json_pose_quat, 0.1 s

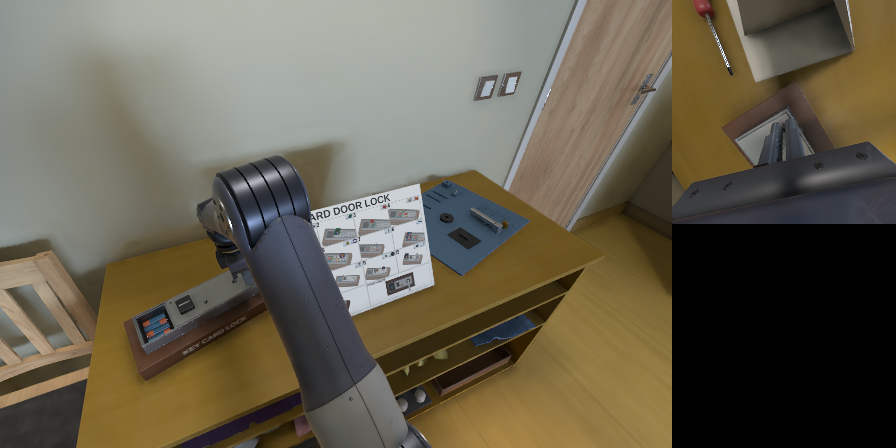R 594 -6 100, -2 -12 -99, -98 18 0, 8. Base. Camera 13 107 734, 64 -43 -64, -55 -83 0
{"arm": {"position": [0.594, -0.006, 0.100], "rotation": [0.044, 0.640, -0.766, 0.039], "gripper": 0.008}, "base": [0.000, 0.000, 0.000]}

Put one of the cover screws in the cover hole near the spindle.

{"arm": {"position": [0.593, -0.008, 0.097], "rotation": [0.046, 0.640, -0.766, 0.036], "gripper": 0.005}}
